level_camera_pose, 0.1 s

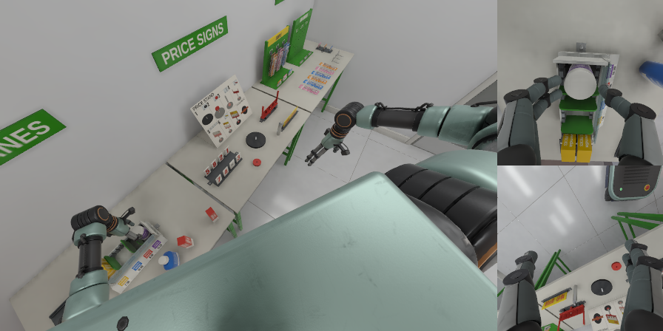R 334 620 421, 0 100 0, -91 0 -42, 126, tips 0 -75 146, 12 74 147, -12 74 147. L -510 786 126, 0 100 0, 82 0 -58, 55, tips 0 37 145, 12 -35 147, -12 -35 146. Base. Camera 911, 0 86 51, 100 0 0
R583655355500600500409500458126t500500500i500500500m500500500 L372696282500600500582500442055t500500500i500500500m500500500 B500500500

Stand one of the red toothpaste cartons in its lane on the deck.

L373692281500600500582500442065t500505500i500495500m500495500
